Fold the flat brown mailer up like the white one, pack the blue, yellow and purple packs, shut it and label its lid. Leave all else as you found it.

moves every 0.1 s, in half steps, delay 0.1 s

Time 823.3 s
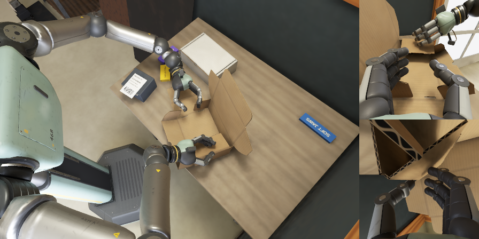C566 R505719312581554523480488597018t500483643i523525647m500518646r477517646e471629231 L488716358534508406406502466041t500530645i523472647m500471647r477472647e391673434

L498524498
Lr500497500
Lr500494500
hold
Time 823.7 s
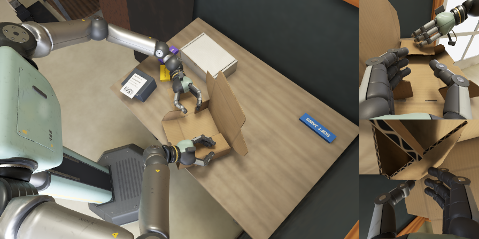C566 R505719312581554523480488597018t500482643i523525647m500518646r477517646e471629231 L488717357534506406406504467041t500530645i523472647m500471647r477477646e392674434

Lr500491501
R500504496496498503500m500501500 Lr500491501
R500494496491494507500t500497501i500497500m500503501r500503500 L500510504r500491501
R499484494487490509500t500492501i500501500m500506501r500507500 L498508504r500491501
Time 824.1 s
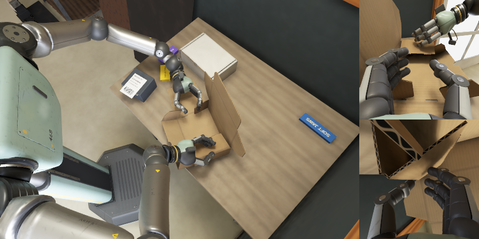C566 R505718312580555523479489597019t500482643i523525646m500518646r477517646e471630230 L488717357534506406406504467041t500530645i523472647m500471647r477475646e392674433

R501474492487488509500t500490501i500503500m500508500r500509500
R499472494487488510500m500506500
R501470494485488510500i500503500
R498468496484488512500
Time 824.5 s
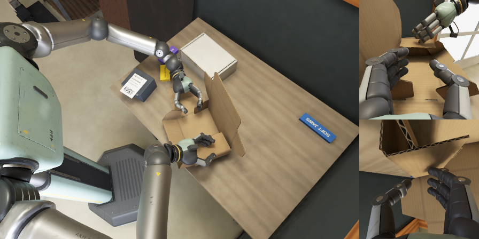C566 R505713310573563525471497596034t500474644i523526646m500526646r477526646e468632221 L488717357534507406406504467041t500530645i523472647m500471647r477470647e392674434

R494460497482486516500
R490452497478484519500 Lr500497500
R486446496473482521500 L498512502
R480448496471480521500 L498514502
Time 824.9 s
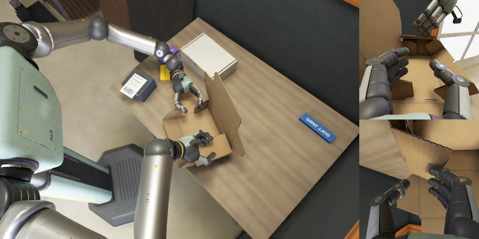C566 R503704310562576522459506591036t500472645i523527646m500526646r477527646e469623224 L488717357534506406406504467041t500530645i523472647m500471647r477470647e392674434

R474462501472472519500i500500501
R467478506470464513500e505454527 Lr500497501
R463498510471460505500i500499500e506458533
R458510515474456501500e507476529 L500512504r500497501
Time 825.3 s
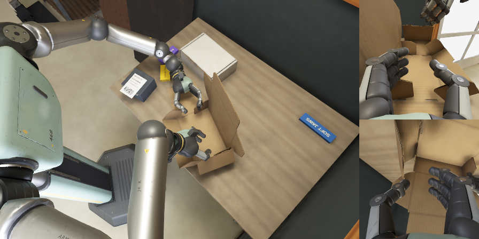C566 R496697310548586517438519576036t500472645i523527647m500526646r477527646e470613229 L488718357534506406406504467041t500530645i523472647m500471647r477471647e392674434

R458516515476454501500e507492527
R456516515474452499500e508488533
R456514515476452499500e505474543 Lr500496500
R456514515476454499500e503470541
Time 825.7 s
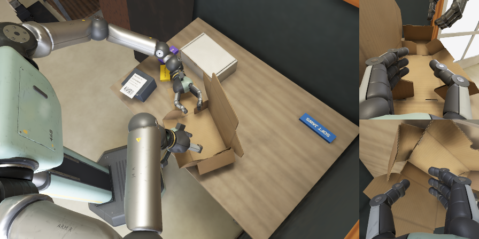C566 R487701313542589516416532545036t500472645i523526647m500526646r477527646e471609237 L488718357534506406406504467041t500530645i523472647m500471647r477472647e392674433

R456514515476454499500
R456516515474454501500 Lr500495500
R460514513476456499500
R467512510480462500500
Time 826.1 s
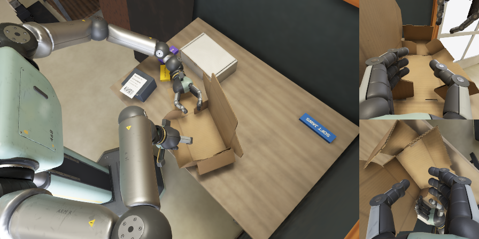C566 R477704317537592513407537507036t500472645i523526647m500526646r477527646e472606247 L488718357534506406406504467041t500530645i523472647m500471647r477473647e392674434

R473508507486472500500 Lr500494500
R481506506490480501500
R492502503 Lr500493501
Lr500493501
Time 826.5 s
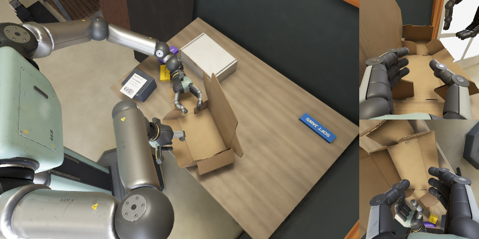C566 R472706318535593511408537485036t500472645i523526647m500526646r477527646e473606251 L488718357534506406406504467041t500530645i523472647m500471647r477473646e392674434

R500500498500500500500
hold
R496506500500498500500
R488524503498494498500
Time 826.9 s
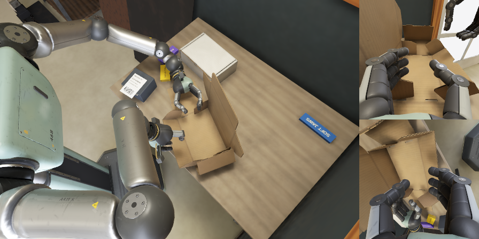C566 R472707318535593511408537484036t500472645i523526647m500526646r477527646e473607251 L488718357534506406406504467041t500530645i523472647m500471647r477472647e392674434

R477546505498488496500
R471564507497484494500e507538539
R471570507497482492500
R481566508499486492500
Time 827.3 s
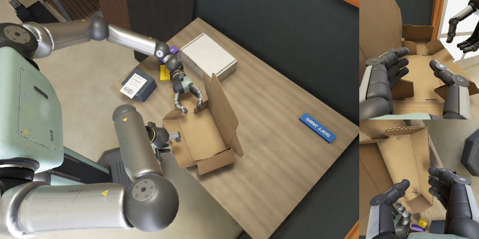C566 R466720320538592513413540473036t500472645i523526647m500526646r477527646e474615259 L488718357534506406406504467041t500530645i523472647m500471647r477472647e392674434

R497558508501492492500
R515542508501496494500
R525528509
R527520509
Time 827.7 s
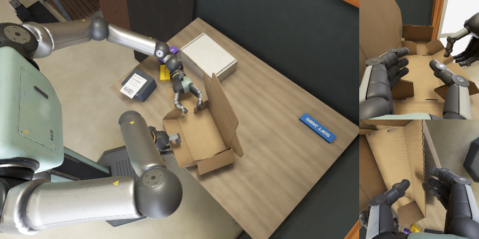C566 R469730322541590515415544469036t500472645i523526647m500526646r477527646e475623262 L488718357534506406406504467041t500530645i523472647m500471647r477472647e392674434

R523514507
R512506503
hold
R500500500
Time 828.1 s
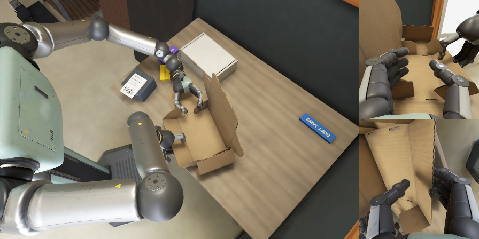C566 R472732323541590515415544470036t500472645i523526647m500526646r477527646e475625261 L488718357534506406406504467041t500530645i523472647m500471647r477471647e392674434

hold
R500498498t500502500i500498500m500498500r500499500
R500494498t500504500i500495500m500496500r500496500 L498512504
R502492500
R504490500500500502500t500504500i500495500m500496500r500496500
R504488500497500506500t500504500i500495500m500496500r500496500
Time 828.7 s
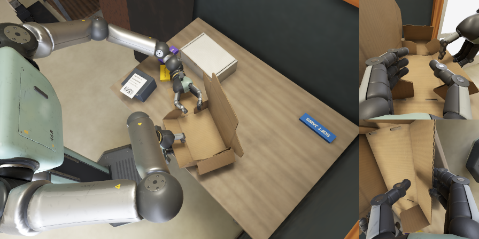C566 R472730323541590515415544470030t500475644i523523647m500523646r477524646e475624260 L488718357534506406406504467041t500530645i523472647m500471647r477471647e392674434

R508488501495500509500t500504500i500495500m500496500r500496500
R512488503494500515500t500504501i500500499m500496501r500496501
R516486504493500521500t500504500i500501499m500496500r500496500 Lr500495500
R517486506491500525500t500504500i500502500m500495500r500496500e499480492
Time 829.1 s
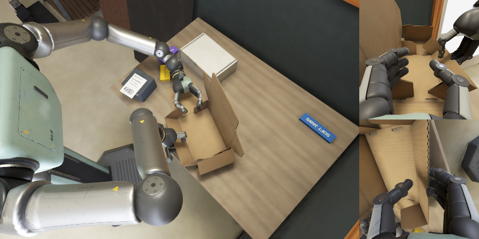C566 R474728324532594511412534468023t500479645i523520647m500519647r477520647e475621257 L488718357534506406406504467041t500530645i523472647m500471647r477471647e392674434

R519490506489500529500t500505500m500500499r500499500
R519492508490500529500t500505500
R519494508491500525500t500505500r500501500
R519494506491500521500t500505500 L498508502500500502500r500497500
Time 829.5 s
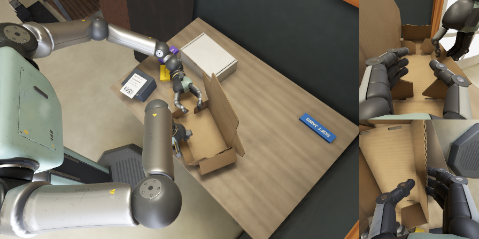C566 R478726325512599504407513466018t500484645i523522647m500519646r477519647e475619259 L488718357534506406406504466041t500530645i523472647m500471647r477469647e392674434

R515496506494500517500t500505500 L496512502503500494500r500498500
R510498503496500514500t500505500 L494516499506500487500
Rt500505500m500500501 L494516499506500485500r500500501
Rt500505500m500500501 L492518499508500485500
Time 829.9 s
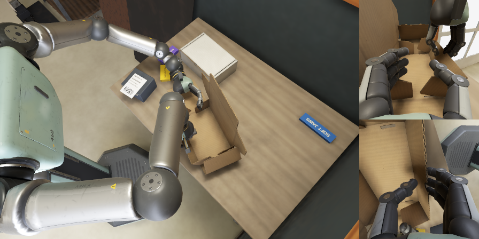C566 R481726326500600500406500466013t500489645i523522647m500520646r477521647e475619261 L488719358534506406407513467040t500529645i523472647m500471647r477468647e392674434

Rt500503500m500500501 L490524497508500485500r500502500
R500500498t500503498i500497499m500497499r500496499 L489526495508500485500r500504500
R500500498t500501500i500498500m500496499r500497500 L487528494t500507501r500505499
Rt500502500i500495500m500493499r500495500 Lt500510501r500505499
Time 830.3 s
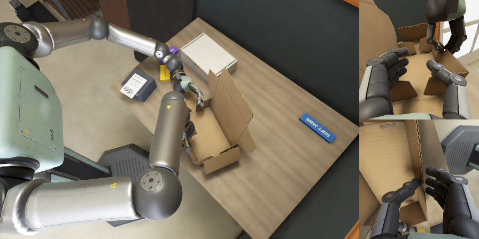C566 R481726326500600500406500466008t500493644i523521646m500519647r477518647e475619261 L489719358535506406409525468033t500522644i523472647m500471647r477468647e392674434

Rt500499501i500496500m500495500r500495500 L487528494500498500500t500513501r500505499
Rt500498500i500495500m500495500r500495500 Lt500514502
Rt500498500i500495500m500495500r500495500 Lt500516502r500504500
Ri500495500m500495500r500495500 Lt500517502
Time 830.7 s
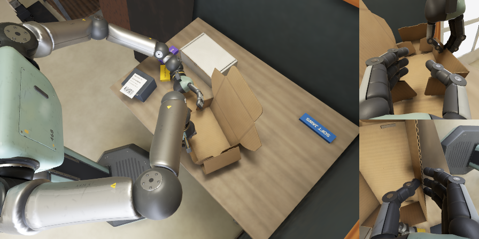C566 R481726326500600500406500466003t500492645i523516647m500513647r477513647e475619261 L489718358535506407409525467034t500523643i523472647m500471647r477471646e392674434

Ri500495500m500495500r500499500 Lt500518502
Ri500495500m500500499r500500499 Lt500519502
R503502494500496500500i500495500 L487528494t500520502
R505506489500492500500i500495500m500501499 L487530494502498498500t500520501r500501500
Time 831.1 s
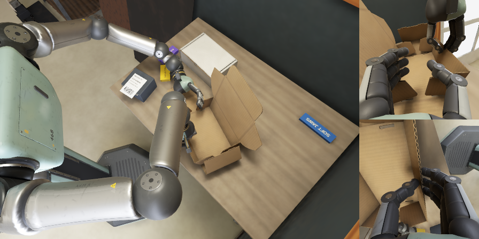C566 R480726326500600500406500465002t500491645i523511647m500511647r477513647e475619261 L489718358535506407409525467037t500526644i523472647m500471647r477473647e392674434

R507504491500492500500i500499500 L489530495502496496500t500519501
R508498497t500505498i500497498m500497499r500497499 L489532495t500518501
R510496501t500509496i500495497m500495499r500495499 L489532495500496498500
R510496503t500512494i500493497m500493498r500494498 L489532495502496498500t500517501r500500499
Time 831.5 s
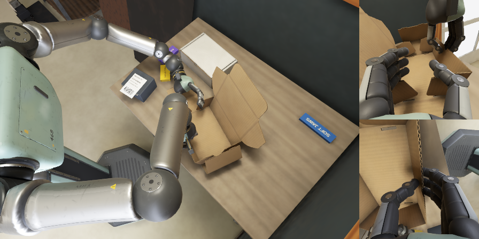C566 R482726325500600500408500461002t500492644i523510647m500511646r477512646e475619261 L490718358537506407410526466041t500530645i523472647m500471647r477473647e391674434

R510494503t500510495i500493497r500494498 L489532495502496496500t500517500
R510494503i500492497r500493498 L489532495r500499500
R508494503i500493497r500493497 L489532495500496498500t500516500
R508496501r500492497 L487532494500496498500
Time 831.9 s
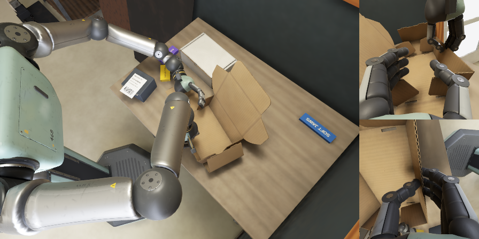C566 R484726326500600500408500461000t500494644i523509647m500511646r477512646e475619262 L491718358539506408411528464042t500531645i523472647m500471647r477472646e391675434

R506496501m500493498 L485532494
L486532496502498500500t500514500
hold
hold
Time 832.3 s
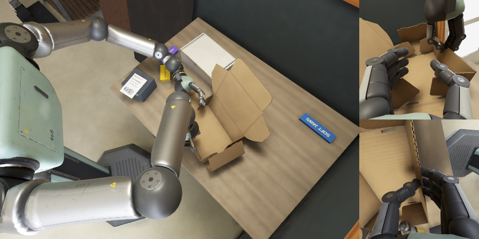C566 R484726326500600500408500461000t500494644i523508646m500510646r477512646e475619262 L491718358540506408411529463043t500532645i523472647m500471647r477471647e391675434

Rt500508496i500495498m500494497r500493497 Lt500513500
Rt500504498i500498499m500497499r500497499
Rt500499500i500501500m500501500r500501500
Lt500512500r500502500
Rt500499500i500501500m500501500
Rt500499500r500501500
